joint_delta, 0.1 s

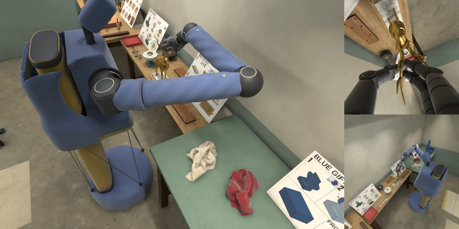R joints 103 29 -86 128 -41 5 41, 529 230 1094, -5 78 -63, -92 21 34, 4, tips 0 -14 176, 15 14 178, -15 12 179. Torso joints 581. Base. Camera 60 -950 1773, 27 63 -72, 93 -37 2

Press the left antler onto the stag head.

R500500500500500499500504t500498499i500503499m500502499 B500500500
